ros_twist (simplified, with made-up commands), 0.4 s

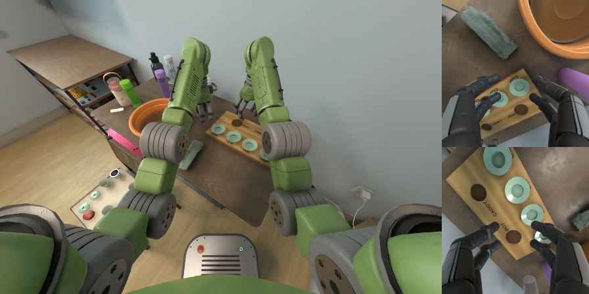R 640 -126 922, 0 1 -100, -39 92 0, 53, tips 18 -34 147, 18 35 147, -18 34 147, -18 -34 147. L 632 77 922, 0 0 -100, 93 36 0, 52, tips 18 34 147, 18 -34 147, -18 -34 147, -18 34 147. Base. Head 0 53. Camera 108 -3 1378, 60 0 -80, 0 -100 0

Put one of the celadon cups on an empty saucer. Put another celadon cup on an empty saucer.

right_twist: {linear: {x: 0.001, y: 0.001, z: 0.000}, angular: {x: 0.00, y: 0.00, z: 0.00}}
right_gripper: {position: 0.052}
right_thumb: {thumb_x: 0.000, thumb_y: 0.000, thumb_z: 0.000}
right_index: {index_x: 0.000, index_y: 0.000, index_z: 0.000}
right_middle: {middle_x: 0.000, middle_y: 0.000, middle_z: 0.000}
right_ring: {ring_x: 0.000, ring_y: 0.000, ring_z: 0.000}
left_twist: {linear: {x: 0.001, y: 0.001, z: 0.000}, angular: {x: 0.00, y: 0.00, z: 0.00}}
left_gripper: {position: 0.052}
left_thumb: {thumb_x: 0.000, thumb_y: 0.000, thumb_z: 0.000}
left_index: {index_x: 0.000, index_y: 0.000, index_z: 0.000}
left_middle: {middle_x: 0.000, middle_y: 0.000, middle_z: 0.000}
left_ring: {ring_x: 0.000, ring_y: 0.000, ring_z: 0.000}
cmd_vel: {linear: {x: 0.025, y: 0.096}, angular: {z: 0.462}}
head: {pan: 0.00, tilt: 0.00}
